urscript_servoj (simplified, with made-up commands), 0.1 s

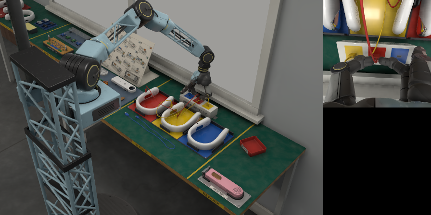R joints -23 81 -43 73 -125 -55 57, 814 -14 74, -13 -2 -99, -4 100 -1, 9, tips 0 -18 158, 30 106 172, 0 14 160, -30 96 176. Torso joints 698. Base. Camera -637 -1230 1489, 54 57 -62, 73 -68 0
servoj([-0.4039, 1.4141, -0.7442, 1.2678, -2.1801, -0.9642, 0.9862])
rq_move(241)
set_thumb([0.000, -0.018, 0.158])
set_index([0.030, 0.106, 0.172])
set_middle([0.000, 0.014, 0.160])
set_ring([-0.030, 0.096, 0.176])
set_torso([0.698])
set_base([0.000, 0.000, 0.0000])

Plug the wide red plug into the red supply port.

servoj([-0.4063, 1.4138, -0.7469, 1.2688, -2.1819, -0.9675, 0.9888])
rq_move(179)
set_thumb([0.000, -0.039, 0.166])
set_index([0.030, 0.119, 0.162])
set_middle([0.000, 0.037, 0.168])
set_ring([-0.030, 0.117, 0.163])
